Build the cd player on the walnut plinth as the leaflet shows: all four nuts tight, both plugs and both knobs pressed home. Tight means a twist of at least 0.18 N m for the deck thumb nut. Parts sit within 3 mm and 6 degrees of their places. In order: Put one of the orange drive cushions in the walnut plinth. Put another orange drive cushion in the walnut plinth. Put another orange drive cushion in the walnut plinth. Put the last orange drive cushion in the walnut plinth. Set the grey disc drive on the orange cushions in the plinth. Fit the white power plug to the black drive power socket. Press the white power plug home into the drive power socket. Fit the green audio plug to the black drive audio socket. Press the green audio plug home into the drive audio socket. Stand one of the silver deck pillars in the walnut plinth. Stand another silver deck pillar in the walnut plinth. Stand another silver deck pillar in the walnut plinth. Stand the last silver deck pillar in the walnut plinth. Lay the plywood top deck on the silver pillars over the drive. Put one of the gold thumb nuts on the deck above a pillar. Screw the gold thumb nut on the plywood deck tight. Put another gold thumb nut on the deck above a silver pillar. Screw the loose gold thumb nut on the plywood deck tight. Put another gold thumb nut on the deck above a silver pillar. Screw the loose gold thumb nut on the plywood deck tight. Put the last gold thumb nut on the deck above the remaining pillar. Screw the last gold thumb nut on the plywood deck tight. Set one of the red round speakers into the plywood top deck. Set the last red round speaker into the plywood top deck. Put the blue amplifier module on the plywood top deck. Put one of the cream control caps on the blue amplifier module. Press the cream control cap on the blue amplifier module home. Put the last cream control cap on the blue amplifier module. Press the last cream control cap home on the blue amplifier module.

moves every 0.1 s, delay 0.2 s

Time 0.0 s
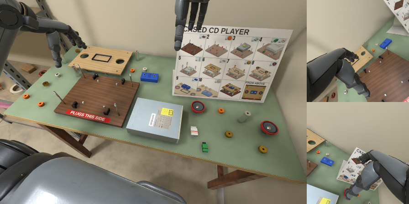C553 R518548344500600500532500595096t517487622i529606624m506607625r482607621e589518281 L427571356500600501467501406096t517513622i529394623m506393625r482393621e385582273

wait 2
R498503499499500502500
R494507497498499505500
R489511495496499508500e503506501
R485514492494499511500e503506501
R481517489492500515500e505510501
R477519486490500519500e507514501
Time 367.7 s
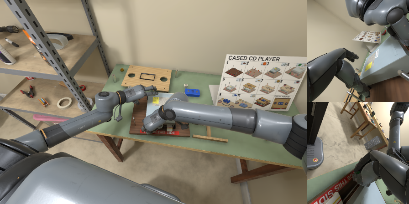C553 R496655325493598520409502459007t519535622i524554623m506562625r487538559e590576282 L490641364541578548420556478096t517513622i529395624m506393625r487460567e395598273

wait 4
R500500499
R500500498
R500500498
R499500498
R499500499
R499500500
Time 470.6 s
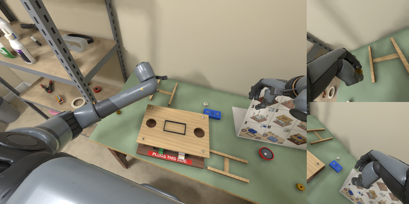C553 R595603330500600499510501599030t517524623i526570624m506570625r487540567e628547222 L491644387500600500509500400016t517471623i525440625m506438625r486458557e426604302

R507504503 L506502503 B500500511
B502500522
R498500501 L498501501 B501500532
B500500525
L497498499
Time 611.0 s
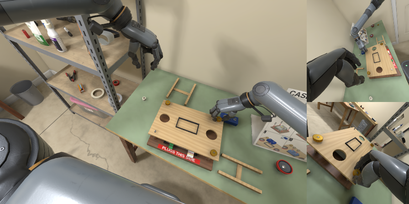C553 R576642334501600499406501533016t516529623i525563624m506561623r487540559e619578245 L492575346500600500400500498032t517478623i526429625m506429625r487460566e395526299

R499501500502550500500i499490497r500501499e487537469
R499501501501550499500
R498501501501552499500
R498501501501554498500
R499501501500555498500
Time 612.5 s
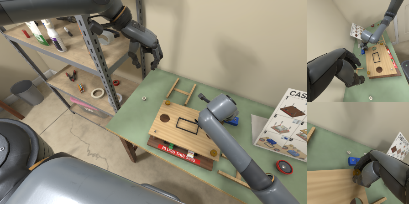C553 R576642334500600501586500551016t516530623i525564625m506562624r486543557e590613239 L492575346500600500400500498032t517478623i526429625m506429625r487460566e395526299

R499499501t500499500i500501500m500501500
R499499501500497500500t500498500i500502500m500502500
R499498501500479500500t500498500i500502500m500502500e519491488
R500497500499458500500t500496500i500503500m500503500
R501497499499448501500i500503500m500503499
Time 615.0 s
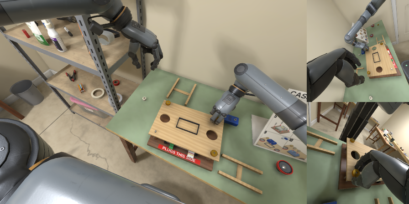C553 R575642334500600500422500437029t517524623i526570625m506570625r487540566e605579267 L492575346500600500400500498032t517478623i526429625m506429625r487460566e395526299

R500500500
hold
hold
Rt500504500i499494500m500495500
hold
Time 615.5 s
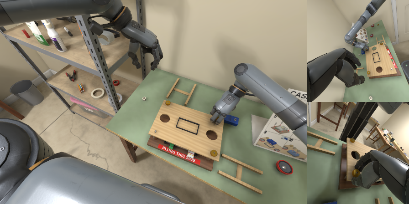C553 R576642334500600500422500437029t517524623i526570625m506570625r487540566e605579267 L492575346500600500400500498032t517478623i526429625m506429625r487460566e395526299

Rt500504500i499494500m500495500
Rt500503500i500498500m500495500
Ri500497499m500499499
Rt501510498i499493498m500496498r500500498
Rt501517495i499490497m500494497r500500497
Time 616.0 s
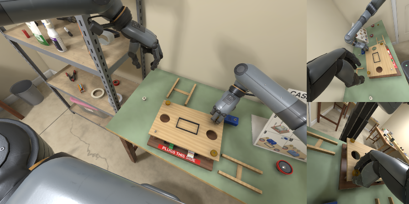C553 R576642334500600500422500437020t517527624i525565625m506563625r487540566e605579267 L492575346500600500400500498032t517478623i526429625m506429625r487460566e395526299

Rt502518494i499489496
R500500500500512500500t502519494i499487496m500493498r500500497
R499500499501534499500r500500497
R499501499501549499500e525505460
R500501499501554500500m500495498r500500497
R500501500500555500500
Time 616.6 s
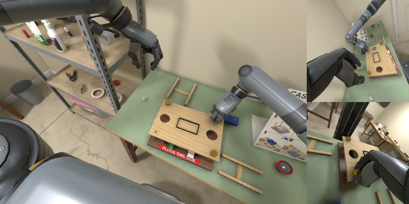C553 R576642334501600500410501457015t516530623i525564625m506560623r487540562e609581262 L492575346500600500400500498032t517478623i526429625m506429625r487460566e395526298

R500501500500555500500
R500502500501554499500r500501498
R499502500501552499500e504511460
R499502499501550499500e495521466
R499502500501549499500t505519494i499489497r500501499
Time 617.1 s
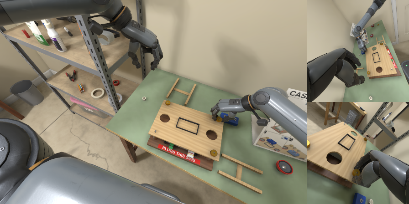C553 R576642334501600499422501562015t515529623i525563625m506560623r487541558e620583235 L492575346500600500400500498032t517478623i526429625m506429625r487460566e395526299

R499502500501550499500
R498502500501552499500
R498502500501554499500
R498501500500555498500
R498501500500556498500
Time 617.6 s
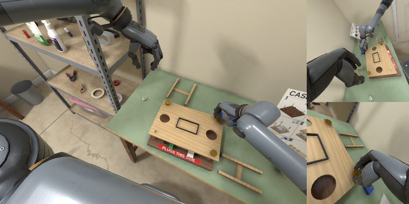C553 R576642334499600499494500600016t515529623i525563625m506560623r487542557e612596226 L492575346500600500400500498032t517478623i526429625m506429625r487460566e395526299

R498501501500556498500
R498501500500550498500
R498500500499530498500
Rt506519494r500501499
hold
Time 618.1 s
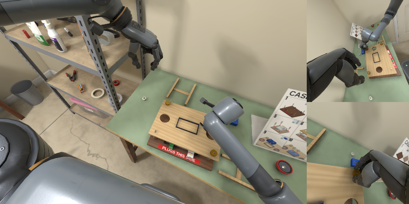C553 R577642334499600501581500559016t515529623i525563625m506560623r487542557e591613236 L492575346500600500400500498032t517478623i526429625m506429625r487460566e395526299

hold
Rt504513496i499492497m500496498
R499499500t500504499i500497499m500499499
Rt499499500i500501500m500501500
R499499500500496500500t499499500i500501500m500502500
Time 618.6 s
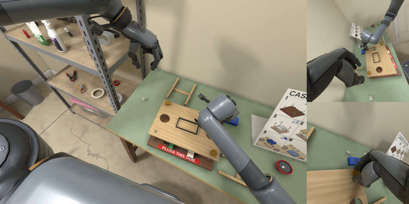C553 R576642334500600500586500551016t517529623i525564625m506560623r486543556e589614239 L492575346500600500400500498032t517478623i526429625m506429625r487460566e395526299

R499497501500477501500t500498500i500502500m500502500e520492487
R500497501499457501500t500498500i500502500m500502500
R501498500499448501500t501495500i500505500m500505500r500499502
R501499499500446501500t501495500m500506500r500499505e540469474
R501500499500445501500i500502499r500499505
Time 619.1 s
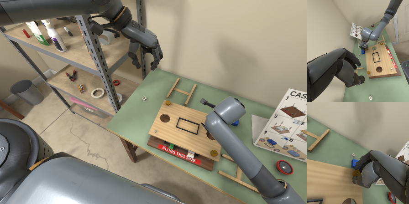C553 R576641334500600500565500576022t516527623i525566625m506564624r486543556e597610233 L492575346500600500400500498032t517478623i526429625m506429625r487460566e395526299

R501500500500445501500t501500500r500499505
R501499501500447502500r500499505
R501499501500448502500t500502500r500499504
R501500502499449501500r500499504
R501500502499450501500
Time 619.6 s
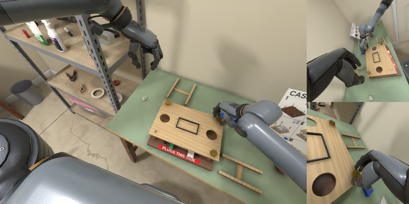C553 R576641334501600500469501595030t517523623i526569624m506570624r487541563e616591227 L492575346500600500400500498032t517478623i526429625m506429625r487460566e395526299

R500499501499449502500
R499498500500446502500
R498498500500445501500
R498500500499444501500
R499502499498445500500
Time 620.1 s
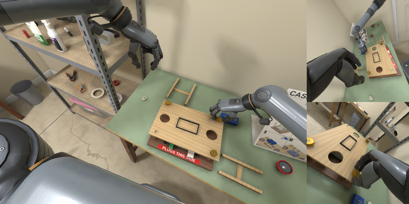C553 R576641334501600501404500529029t517524623i526569624m506570624r487540567e618582244 L492575346500600500400500498032t517478623i526429625m506429625r487460566e395526299

R499503499498446500500
R499502500499461500500
R500500500499483500500
hold
hold
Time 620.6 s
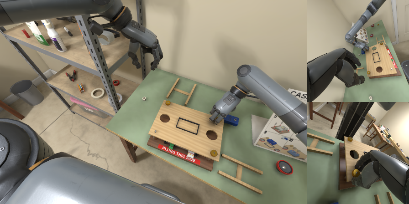C553 R575642334499600501420500440029t517524623i526569624m506570624r487540567e606580265 L492575346500600500400500498032t517478623i526429625m506429625r487460566e395526298

hold
hold
R499500500
R498500500
hold
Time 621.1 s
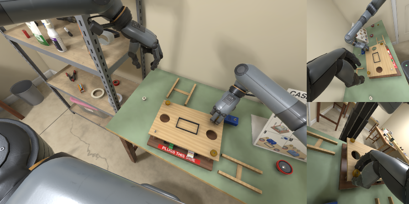C553 R575642334500600500422500438029t517524623i526569624m506570624r487540567e605580267 L492575346500600500400500498032t517478623i526429625m506429625r487460566e395526299

hold
hold
hold
Rt500503500i500498500m500497500
Rt500504500i500497500m500496500
Ri500497500
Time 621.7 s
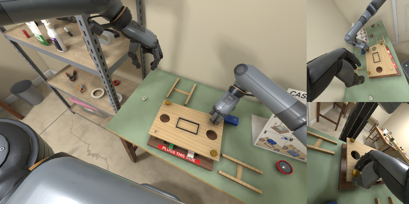C553 R575642334500600500422500438029t517524623i526569624m506570624r487540567e605580267 L492575346500600500400500498032t517478623i526429625m506429625r487460566e395526299

Rt500499500i500496500m500496500
Rm500496500
Ri500497500m500496500
Ri500496500m500497500
Rt501506499i500499500m500499500r500500499
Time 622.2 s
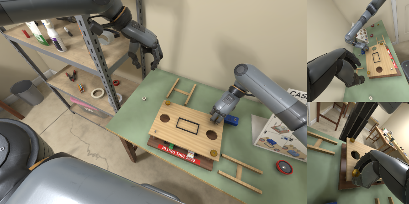C553 R575642334500600500422500438023t517525623i525565624m506564624r487540567e605580267 L492575346500600500400500498032t517478623i526429625m506429625r487460566e395526299

Rt501514497i500496498m500497498r500500497
Rt502520495i499493497m500494497
R500500500500506500500i499492497r500500497
R499500499500527499500t502517495i499490497m500495498r500500497
R500500499500546499500t502517495i499489497r500500497
R500501498501554500500t503517495r500500497e525506455
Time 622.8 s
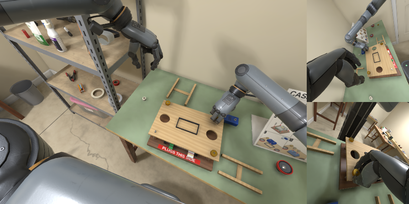C553 R575642334500600500417500445016t516529623i525564624m506559622r487540564e605580266 L492575346500600500400500498032t517478623i526429625m506429625r487460566e395526298

R500501499501555500500m500496499r500500497
R500501499501555500500
R500501499501555500500t505517495r500501497
R500502499500554500500e506510457
R499502498501553500500e496521462
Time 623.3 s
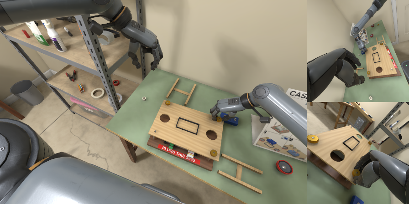C553 R576642334501600500408501540015t514529623i525563624m506559623r487540559e617583244 L492575346500600500400500498032t517478623i526429625m506429625r487460566e395526299

R499502498501552499500t506517495i499491498r500501499
R498502499501552499500
R498502499501554499500
R498502499501555499500
R497502499501555499500
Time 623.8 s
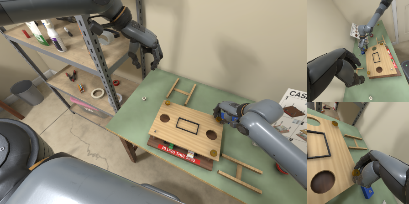C553 R576642334500600499482501598015t515529623i525563624m506559623r487542557e615593227 L492575346500600500400500498032t517478623i526429625m506429625r487460566e395526299

R497501499500555499500
R497501499500556499500
R497501500500552498500
R497500500499532498500
R497500500499512499500
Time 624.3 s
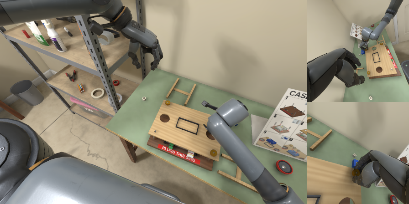C553 R577642334499600501575500567015t516529623i525563625m506559623r487542557e595612232 L492575346500600500400500498032t517478623i526429625m506429625r487460566e395526299

Rt506516495i499489496m500494497r500501499
hold
Rt504512497i499492498m500496498
R498500502t500504499i500497500m500499500r500499501
R499499502t499499500i500500501m500501500r500499501
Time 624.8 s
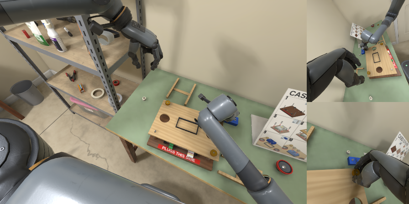C553 R576642333500600500586500551015t517530623i525564624m506559623r486543556e587615238 L492575346500600500400500498032t517478623i526429625m506429625r487460566e394526299

Rt499499500i500501500m500502500
R499499501500496500500t500498500i500502500m500502500
R500498501500477501500t500498500i500502499m500503500
R500497501499457501500t500496500i500504500m500504500e536483475
R501498500499448501500m500504500
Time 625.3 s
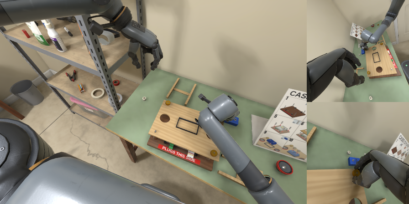C553 R576641334500600500582500557020t516527623i525566625m506562624r487542557e588615237 L492575346500600500400500498032t517478623i526429625m506429625r487460566e395526299

R501499500500445501500
R500500500500445501500t501500500i500501500m500503501r500499504 L501500500
R500500501500445501500r500499505
R500499501500446502500m500502501r500499505
R501499501500448502500m500502500r500499506
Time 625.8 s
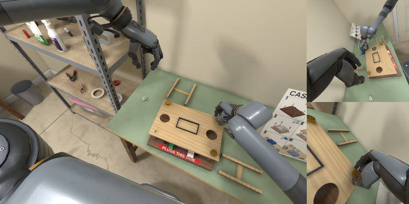C553 R576641334501600499499501600028t516524623i526570625m506567624r487541559e607602226 L492575346500600500400500498032t517478623i526429625m506429625r487460566e395526299

R501499501499448502500
R500499501499448501500m500501500r500500504
R499498501500447502500 L499500500
R498499501499445502500r500500501
R498499500499445502500
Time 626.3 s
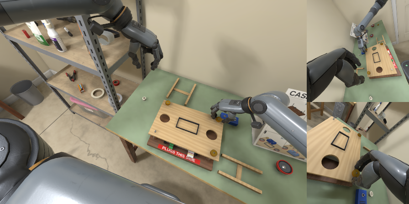C553 R576641334501600500416501555029t517524623i526570625m506570624r487540566e618584235 L492575346500600500400500498032t517478623i526429625m506429625r487460566e395526299

R499499500499445501500
R499501499499445501500
R499502499499446500500
R499502499499463500500
hold
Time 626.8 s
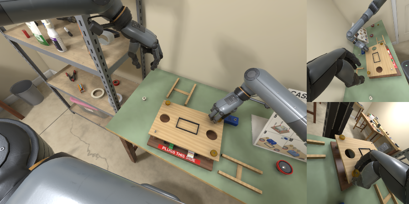C553 R575642334500600501410500457029t517524623i526570625m506570624r487540567e610582259 L492575346500600500400500498032t517478623i526429625m506429625r487460566e395526299

R501500499499497499500
L502499499
Ri500497499m500499500
Rt500504500i499494499m500495500
Ri499494500
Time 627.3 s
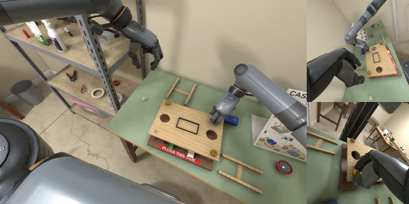C553 R575642334500600500422500438029t517524623i526570625m506570624r487540567e605581267 L492575346500600500400500498032t517478623i526429625m506429625r487460566e395526299

Rm500495500 L499500500
Rt500498500i500499500m500495500
Rt501507499i500497499m500497499r500500499
Rt502517495i499493497m500494497r500500497
Rt503526492i499488496m500491495
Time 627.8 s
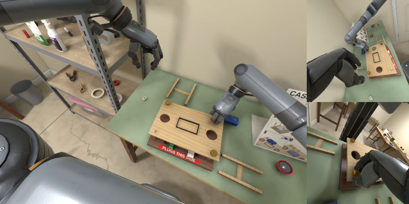C553 R575642334500600500422500438021t516526623i525565625m506563625r487540567e605581267 L492575346500600500400500498032t517478623i526429625m506429625r487460566e395526299

R499500500500501500500r500500497
R499500500500516500500i499487496m500492497r500500497
R499500500501536500500i499486496r500500497
R499501500501546500500t503523492r500500497
R500501500501548500500r500500497e521505459
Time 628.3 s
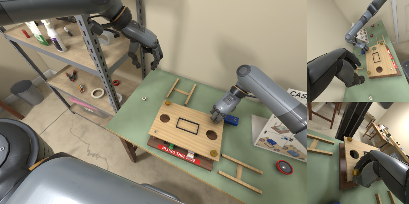C553 R576642334501600500412500452015t516530623i525564624m506559622r487540562e606581265 L492575346500600500400500498032t517478623i526429625m506429625r487460566e395526299

R500501500500549500500
R500501500500549500500t505524492r500501497
R500502501501549499500
R501502500501549499500
R501502500501549499500
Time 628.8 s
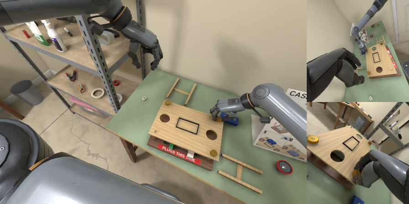C553 R576642334500600499408501539015t514529623i525563624m506559623r487541558e616584244 L492575346500600500400500498032t517478623i526429625m506429625r487460566e395526299

R500502500501549499500t506524491i499488496r500501499
R500502500501550499500e487528477
R500502500501550499500
R500502500501549499500
R500502500501548498500
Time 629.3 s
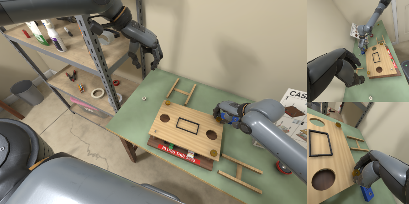C553 R576642334499600499475500597015t514529623i525562624m506559623r486542556e616590228 L492575346500600500400500498032t517478623i526429625m506429625r487460566e395526299

R500501500500534498500
Rt507524492r500501500
R500501501500503499500
hold
hold
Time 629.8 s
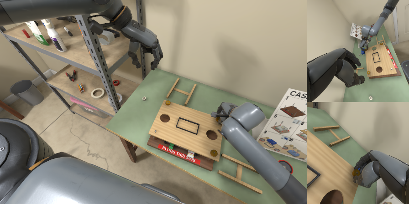C553 R577642334499600501531500595015t515529623i525563624m506559623r486543556e605604227 L492575346500600500400500498032t517478623i526429625m506429625r487460566e395526299

R499501500t506521493i499489497m500495498
R500500499t502509498i500495499m500498499
Rt500499500i500501500m500501500
R500500500499496500500
R500499500499480500500t500498500i500502500m500502500
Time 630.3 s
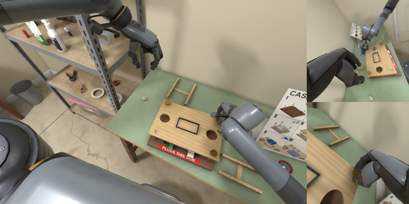C553 R577641334500600501532499595016t516529623i525564625m506560623r486543556e605604226 L492575346500600500400500498032t517478623i526429625m506429625r487460566e395526299

R500497500499462500500t500498500i500502500m500502500
R500497501499453500500t500496500i500504500m500505500
R500498501500452501500t501497500i500504500m500507501r500498504
R500499501500451501500i500503500m500507501r500499505
R500499501500451501500m500504501r500499505
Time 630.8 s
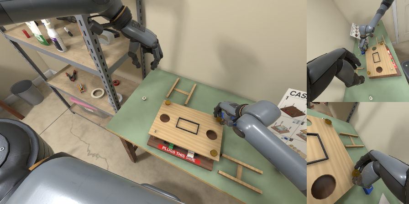C553 R576641334501600499476501597024t515525623i525568625m506564623r486543556e613595226 L492575346500600500400500498032t517478623i526429625m506429625r487460566e395526299

R500498501499452502500r500499506
R499499501499452501500
R499499501500451501500r500499504
R498499500499451501500
R498499499499450501500
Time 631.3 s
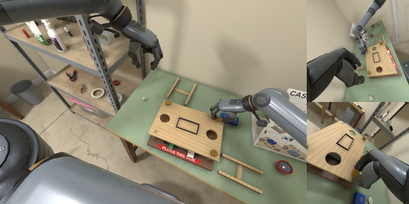C553 R576641334501600501409501541029t516524623i526570625m506570624r487541565e619582239 L492575346500600500400500498032t517478623i526429625m506429625r487460566e395526299

R499500499499451501500r500500501
R499502500499451500500
R499503499499454500500
R500502499499471499500
R500501499499490499500
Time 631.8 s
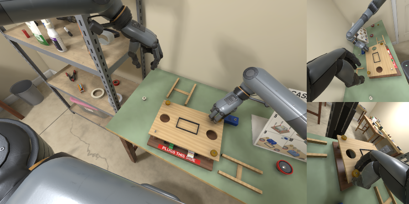C553 R575641334499600501412500453029t516524623i526570625m506570624r487541567e609581260 L492575346500600500400500498032t517478623i526429625m506429625r487460566e395526299

hold
R501500499
hold
hold
hold
